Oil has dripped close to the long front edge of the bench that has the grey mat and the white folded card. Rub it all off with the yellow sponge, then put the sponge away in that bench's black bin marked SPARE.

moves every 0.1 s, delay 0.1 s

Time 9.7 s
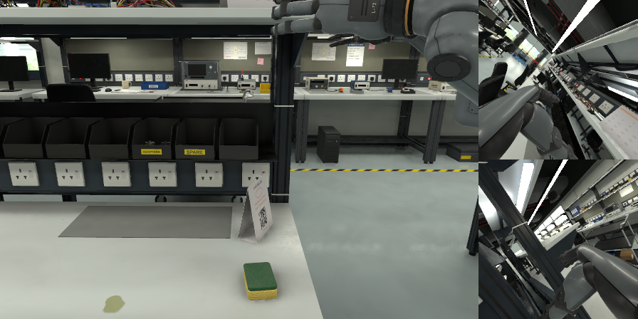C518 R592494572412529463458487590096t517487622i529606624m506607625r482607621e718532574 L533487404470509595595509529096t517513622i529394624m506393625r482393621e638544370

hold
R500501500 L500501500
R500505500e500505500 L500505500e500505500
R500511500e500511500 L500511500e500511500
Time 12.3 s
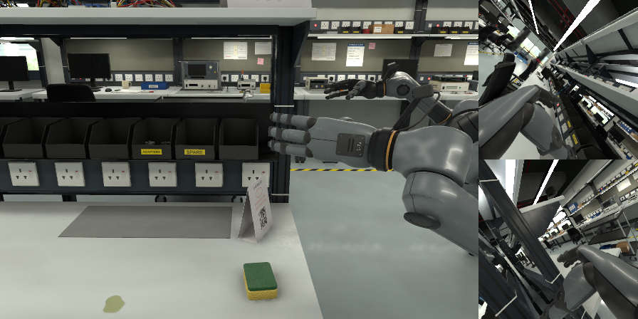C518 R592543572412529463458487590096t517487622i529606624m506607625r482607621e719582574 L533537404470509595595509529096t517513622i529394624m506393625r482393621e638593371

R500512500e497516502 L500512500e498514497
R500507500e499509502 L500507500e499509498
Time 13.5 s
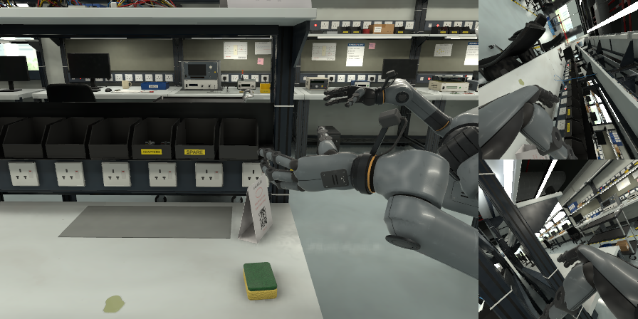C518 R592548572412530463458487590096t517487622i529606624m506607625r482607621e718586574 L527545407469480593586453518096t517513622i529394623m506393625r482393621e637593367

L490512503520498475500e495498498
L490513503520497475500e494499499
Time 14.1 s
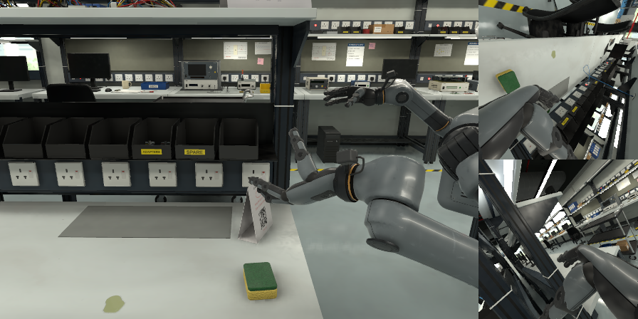C518 R592548572412530463458487590096t517487622i529606624m506607625r482607621e718586574 L519553409446463576546412490096t517513622i529394623m506393625r482393621e634592366

L491518503518494474500e492500499
L492519503518493474500e494496497
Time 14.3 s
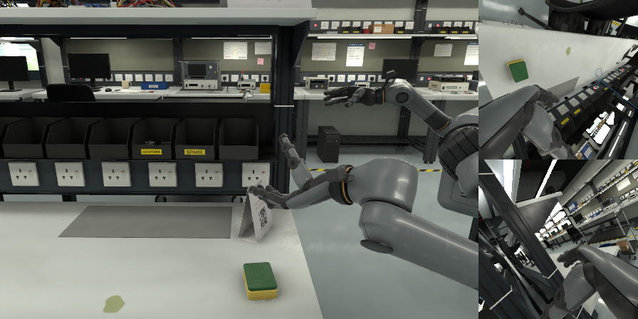C518 R592548572412529463458487590096t517487622i529606624m506607625r482607621e718586574 L517556409439463570534408481096t517513622i529394623m506393625r482393621e633592366

L493519503518493474500e494497497
L494519504517492474500e492497498
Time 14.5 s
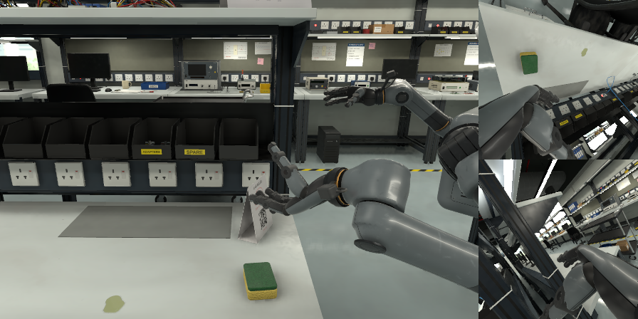C518 R592548572412530463458487590096t517487622i529606624m506607625r482607621e718586574 L515562409426469560512407467096t517513622i529394623m506393625r482393621e631591365

L495520504516491473500e494493496
L496521504516491473500e494494497
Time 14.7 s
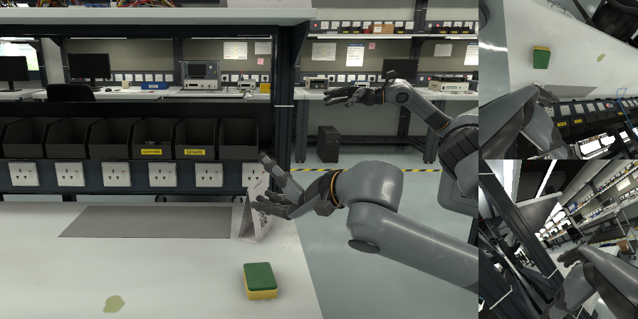C518 R592548572412530463458487590096t517487622i529606624m506607625r482607621e718586574 L513565410419475553501409458096t517513622i529394623m506393625r482393621e630591365

L497520504516490474500e493497498
L498521504516489474500e494493496
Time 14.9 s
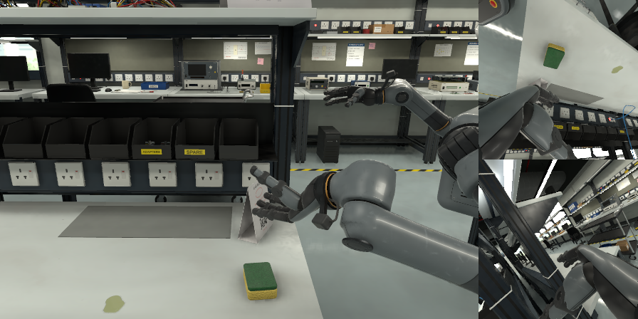C518 R592548572412529463458487590096t517487622i529606624m506607625r482607621e718586574 L512571410410489543483419444096t517513622i529394623m506393625r482393621e628589364

L499521504515489473500e493495497
L501520504514489473500e491498499
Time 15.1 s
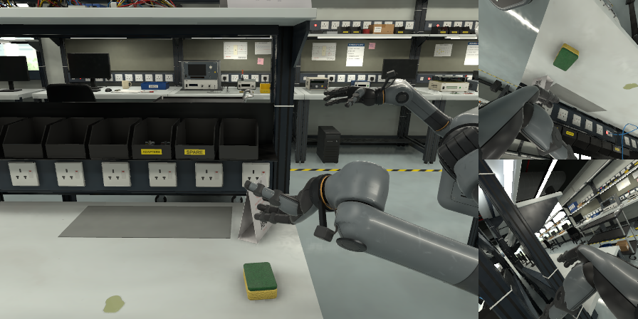C518 R592548572412530463458487590096t517487622i529606624m506607625r482607621e718586574 L511576411406502535474431433096t517513622i529394623m506393625r482393621e627588363

L502520504514488473500e493494497
L502519505513487474500e492496497
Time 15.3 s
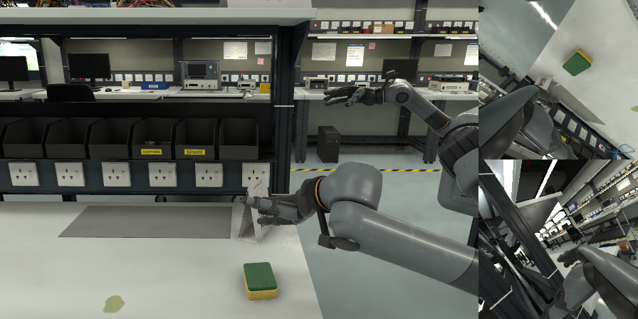C518 R592548572412530463458487590096t517487622i529606624m506607625r482607621e718586574 L512581412406518528467445423096t517513622i529394623m506393625r482393621e625587363

L503518505513486474500e491499499
L504518505513485474500e492495498
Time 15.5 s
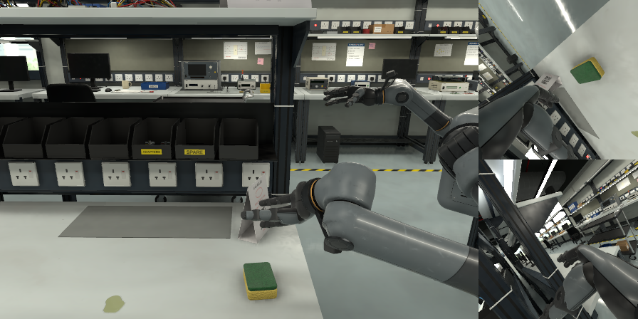C518 R592548572412530463458487590096t517487622i529606624m506607625r482607621e718586574 L512585412407530522466456417096t517513622i529394623m506393625r482393621e624587363

L505518506512485474500e493490496
L506517506511484474500e491499500
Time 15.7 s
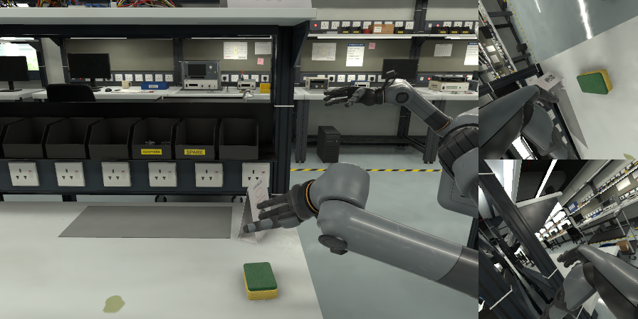C518 R592548572412530463458487590096t517487622i529606624m506607625r482607621e718586574 L513589413412546516469471410096t517513622i529394623m506393625r482393621e623586362

L507515506511483474500e491500501
L507514506511483474500
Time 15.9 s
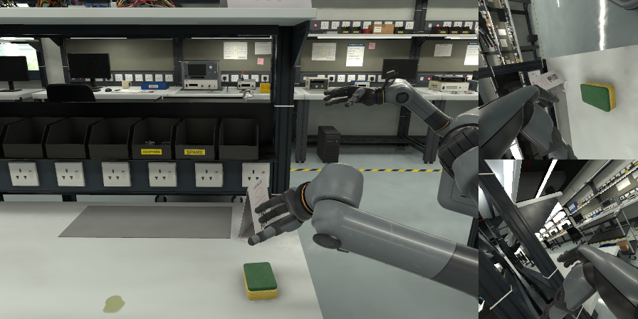C518 R592548572412529463458487590096t517487622i529606624m506607625r482607621e718586574 L515595415424564509478487403096t517513622i529394623m506393625r482393621e620585362

L507514506510483475500
L507512506509483477500e493495498
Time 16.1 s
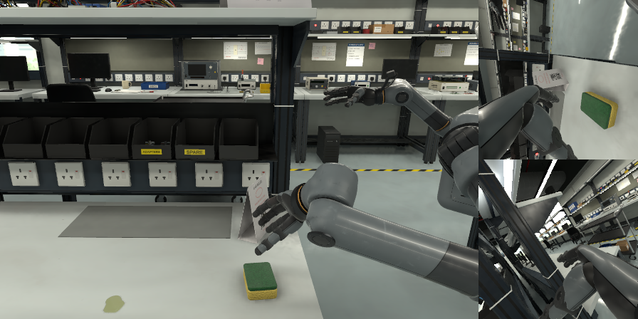C518 R592548572412530463458487590096t517487622i529606624m506607625r482607621e718586574 L516597415433574506486496401096t517513622i529394623m506393625r482393621e619584362

L506509505507485481500e492504502
L504508504505489485500e494504502
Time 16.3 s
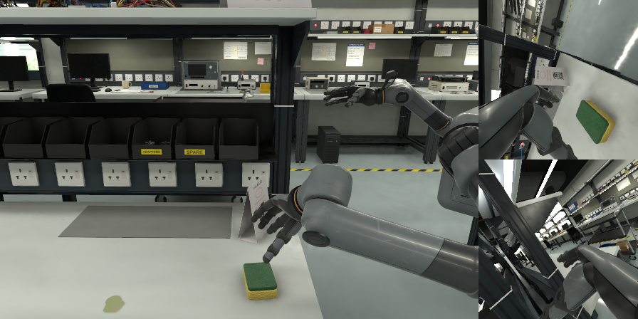C518 R592548572412529463458487590096t517487622i529606624m506607625r482607621e718586574 L518600417447584504499504400096t517513622i529394623m506393625r482393621e618582361

L502504502503494491500e496501501
Le499500500
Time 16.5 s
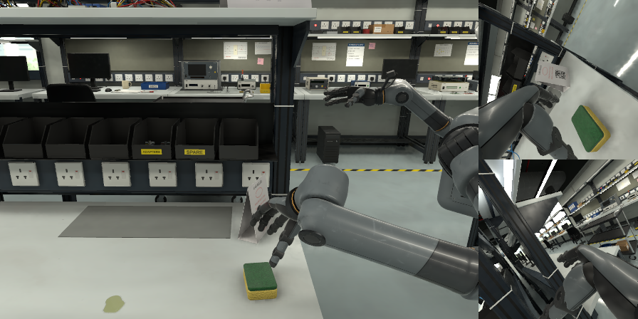C518 R592548572412530463458487590096t517487622i529606624m506607625r482607621e718586574 L520603418458591503510508401096t517513622i529394623m506393625r482393621e616584362

hold
hold
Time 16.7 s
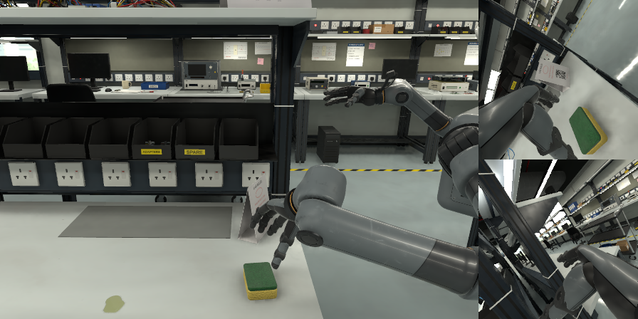C518 R592548572412530463458487590096t517487622i529606624m506607625r482607621e718586574 L520603418459591503511509401096t517513622i529394623m506393625r482393621e616584362

L502512503
L503525505500499501500
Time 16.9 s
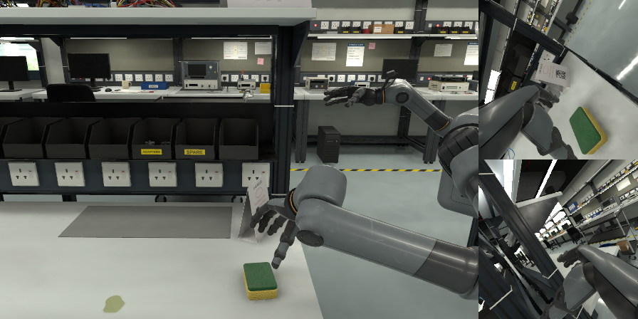C518 R592548572412530463458487590096t517487622i529606624m506607625r482607621e718586574 L520603418459591503511509401096t517513622i529394623m506393625r482393621e616584362

L501531506500498501500
L499533506
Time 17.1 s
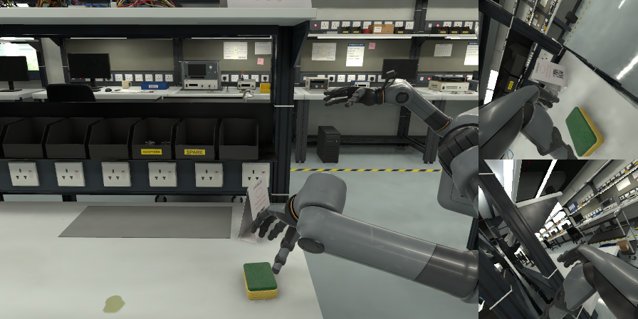C518 R592548572412530463458487590096t517487622i529606624m506607625r482607621e718586574 L521608419459591503511509401096t517513622i529394623m506393625r482393621e618585362

L497531504500499500500
L494526503
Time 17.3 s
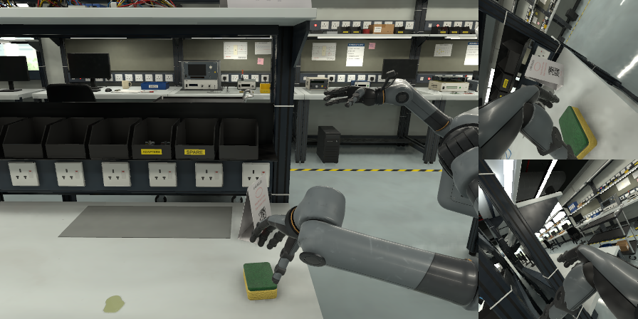C518 R592548572412530463458487590096t517487622i529606624m506607625r482607621e718586574 L520615420458591502513508401096t517513622i529394623m506393625r482393621e619588363

L493521502
L493517500
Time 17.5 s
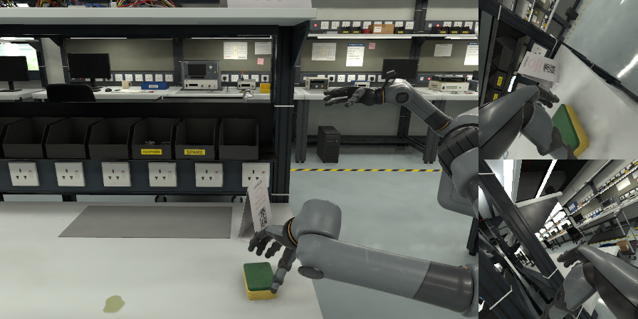C518 R592548572412530463458487590096t517487622i529606624m506607625r482607621e718586574 L519621421459591502513508401096t517513622i529394623m506393625r482393621e618590364

L496509500
hold
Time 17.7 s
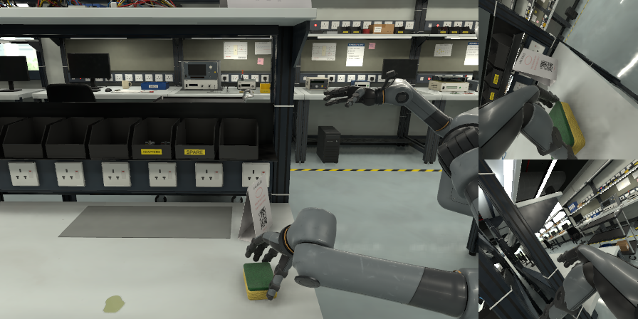C518 R592548572412530463458487590096t517487622i529606624m506607625r482607621e718586574 L518625421458591502513508401096t517513622i529394623m506393625r482393621e617591365

hold
Lt500498501i500503501m500503500r500503500
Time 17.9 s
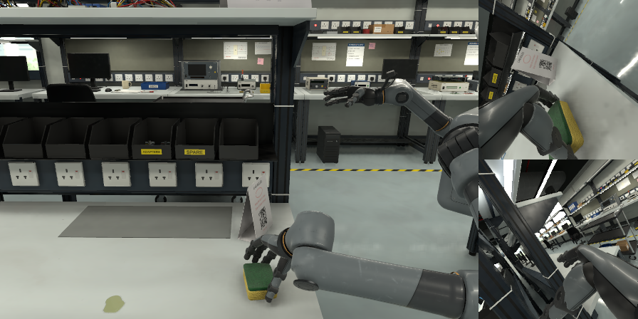C518 R592548572412530463458487590096t517487622i529606624m506607625r482607621e718586574 L517626421458591502513508401096t517513622i529394623m506393625r482393621e617591366

Lt500492502i499508502m500508500r501508500
Lt500489501i499511501m500512500r501512500
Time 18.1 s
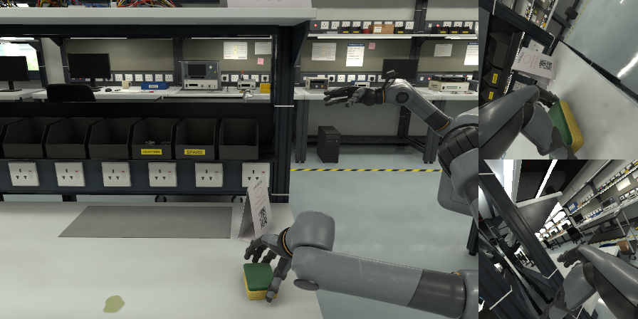C518 R592548572412529463458487590096t517487622i529606624m506607625r482607621e718586574 L517626421458591502513508401096t517512622i529394624m506394625r482394621e617591366

Lt500492501i499512500m500512500r501512500
Lt500494500i500504500m500505500r500505500
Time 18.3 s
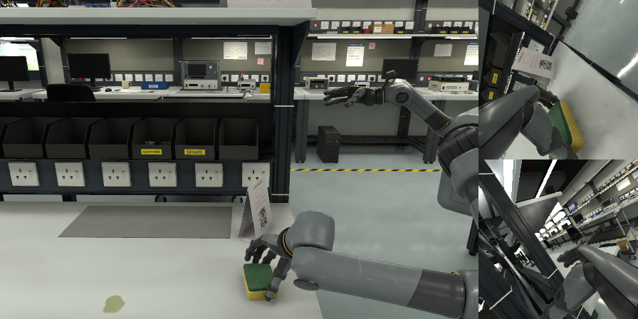C518 R592548572412530463458487590096t517487622i529606624m506607625r482607621e718586574 L517626421458591502513508401087t517505623i528402625m506402624r483403621e617591366

Lt500493500i500505500m500505500r500504500
Lt500493501m500501500r500504500
